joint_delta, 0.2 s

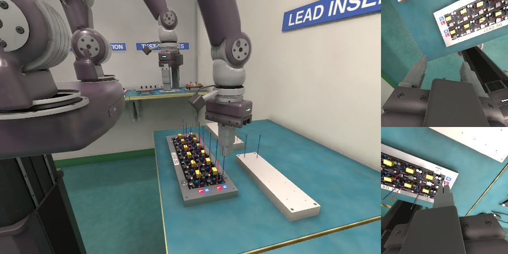R joints -7 18 39 100 0 22 -25, 397 -148 118, 0 0 -100, 54 -84 0, 0. L joints 2 -7 31 123 -1 33 -33, 315 198 231, 0 1 -100, -52 -85 -1, 70. Torso joints 883. Base. Camera 228 -516 326, 20 92 -35, 97 -22 -2

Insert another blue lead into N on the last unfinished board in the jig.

R501499502502501496498499 B500500500
